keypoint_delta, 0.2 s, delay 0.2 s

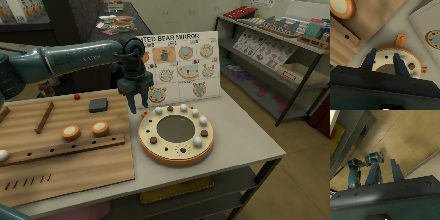R 387 291 95, 0 100 0, 93 0 -36, 30. L -92 355 455, 0 100 0, 68 0 74, 44. Base. Head 17 39. Camera 448, 0 63 78, 100 0 0

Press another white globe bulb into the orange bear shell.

R500500500 L390498453459501517542500483 B500500500 E500500
